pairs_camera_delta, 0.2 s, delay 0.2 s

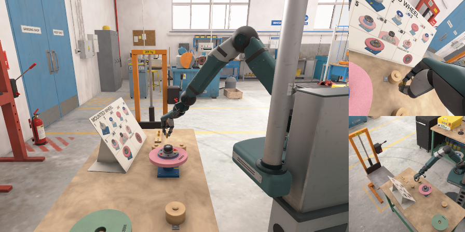R -38 92 1160, -4 96 28, -77 -21 60, 1, tips 16 34 124, 17 57 125, 7 44 64. Base. Camera 572, 0 -95 -31

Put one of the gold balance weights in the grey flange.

position x=+30 y=+4 z=-109 rotation rx=-0.4 ry=-7.3 rz=-2.7 grip=-1 thumb thumb_x=+2 thumb_y=+15 thumb_z=-5 index index_x=+2 index_y=-15 index_z=-6 middle middle_x=+0 middle_y=+1 middle_z=-2
